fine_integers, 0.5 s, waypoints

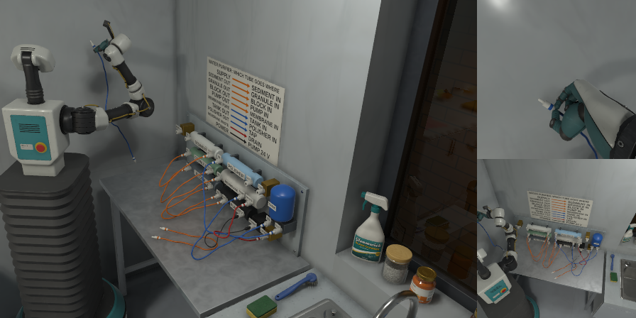R 375 -145 1510, 17 88 -44, 99 -13 10, 0, tips 17 36 108, 19 52 109, 7 45 63, -10 43 56, -22 42 51. Base. Camera -1692 -819 1970, 90 -2 -44, 0 -100 5
37470,-14549,150966,-16404,-15255,-11210,0,1704,3599,10759,1895,5176,10883,663,4463,6262,-972,4300,5587,-2178,4196,5099,0,0,0

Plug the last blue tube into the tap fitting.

37474,-14555,150969,-16407,-15258,-11206,0,1812,4408,10346,2003,4518,10467,661,4438,6334,-981,4323,5571,-2145,4196,5099,16,-3,2
